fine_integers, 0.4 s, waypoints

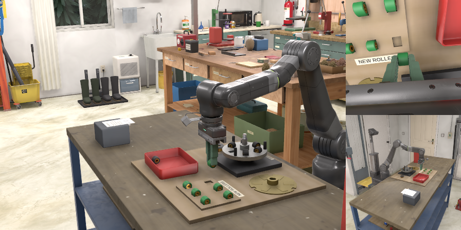R 636 114 1169, 0 0 -100, 3 -100 0, 19. Base. Camera 1196 1336 1705, -32 -91 -27, -94 34 -3
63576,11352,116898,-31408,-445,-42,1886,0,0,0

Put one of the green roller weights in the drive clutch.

53123,3720,121400,-31395,-1267,1,0,4,-5,0
